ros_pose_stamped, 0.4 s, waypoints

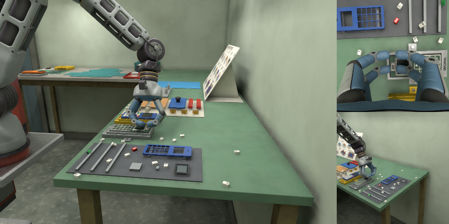R 809 46 857, 0 -42 -91, -100 2 -1, 10, tips 18 -13 130, 18 13 131, -18 14 130, -18 -13 131. Base. Camera 964 -663 1141, -11 95 -31, 99 12 0
pose: {position: {x: 0.8090, y: 0.0457, z: 0.8569}, orientation: {x: 0.684, y: -0.698, z: 0.151, w: 0.150}}
gripper: {position: 0.0103}
thumb: {thumb_x: 0.0184, thumb_y: -0.0132, thumb_z: 0.1303}
index: {index_x: 0.0184, index_y: 0.0131, index_z: 0.1308}
middle: {middle_x: -0.0184, middle_y: 0.0140, middle_z: 0.1305}
ring: {ring_x: -0.0184, ring_y: -0.0130, ring_z: 0.1306}
base: {forward: 0.0000, left: 0.0000, turn_left: 0.000}

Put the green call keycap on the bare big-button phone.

pose: {position: {x: 0.7737, y: 0.0164, z: 0.8751}, orientation: {x: 0.507, y: -0.841, z: 0.054, w: 0.179}}
gripper: {position: 0.0105}
thumb: {thumb_x: 0.0184, thumb_y: -0.0126, thumb_z: 0.1311}
index: {index_x: 0.0184, index_y: 0.0127, index_z: 0.1307}
middle: {middle_x: -0.0184, middle_y: 0.0128, middle_z: 0.1303}
ring: {ring_x: -0.0184, ring_y: -0.0128, ring_z: 0.1311}
